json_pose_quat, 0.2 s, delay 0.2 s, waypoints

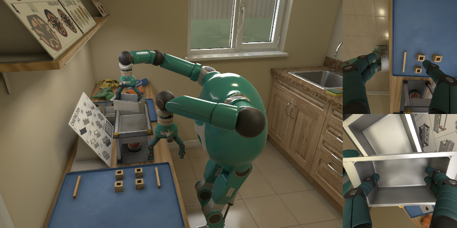R 499 -108 262, 0 0 -100, 92 -38 0, 100, tips 0 -55 147, 12 62 146, -12 63 146. L 359 342 203, 1 1 -100, 100 1 1, 100, tips 0 59 145, 12 -58 147, -12 -58 147. Base. Camera 456 1148 775, -13 -89 -43, -99 15 -1
{"right": {"position": [0.499, -0.108, 0.262], "rotation": [0.001, -0.831, -0.557, 0.002], "gripper": 0.100, "thumb": [0.000, -0.055, 0.147], "index": [0.012, 0.062, 0.146], "middle": [-0.012, 0.063, 0.146]}, "left": {"position": [0.359, 0.342, 0.203], "rotation": [0.000, -0.703, -0.711, -0.004], "gripper": 0.100, "thumb": [0.000, 0.059, 0.145], "index": [0.012, -0.058, 0.147], "middle": [-0.012, -0.058, 0.147]}, "base": [0.000, 0.000, 0.000]}

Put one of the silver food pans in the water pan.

{"right": {"position": [0.493, -0.021, 0.251], "rotation": [0.001, -0.732, -0.681, -0.001], "gripper": 0.124, "thumb": [0.000, -0.067, 0.145], "index": [0.012, 0.073, 0.143], "middle": [-0.012, 0.073, 0.143]}, "left": {"index": [0.012, -0.058, 0.146], "middle": [-0.012, -0.058, 0.146]}}
